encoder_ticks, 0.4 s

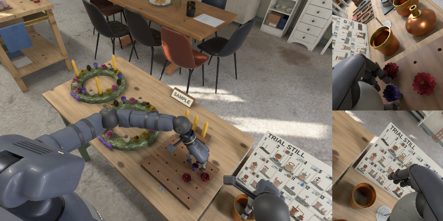R joints 91 82 -66 120 80 -83 37, 470 -363 216, 0 0 -100, 100 0 0, 96, tips 15 -12 123, 21 106 124, 4 106 125, -13 107 122, -28 104 102. L joints 75 8 -75 75 86 -64 -22, 538 -125 46, 0 0 -100, -11 99 0, 21, tips 15 -21 124, 15 -72 125, 6 -43 74, -10 -40 66, -21 -39 59. Torso joints 649. Base. Camera 104 -287 869, 53 42 -73, 65 -76 4
3089,2977,1302,3408,2963,1103,2473,96,15,-12,123,21,106,124,4,106,125,-13,107,122,-28,104,102,2903,2133,1199,2899,3022,1322,1798,21,15,-21,124,15,-72,125,6,-43,74,-10,-40,66,-21,-39,59,649,0,0,2048

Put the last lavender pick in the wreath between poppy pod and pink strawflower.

3089,2977,1302,3408,2963,1102,2473,96,15,-12,123,21,106,124,4,106,125,-13,107,122,-28,104,102,2897,2137,1198,2901,3017,1328,1795,20,15,-22,124,15,-72,125,6,-43,75,-10,-40,66,-21,-39,60,649,0,0,2048
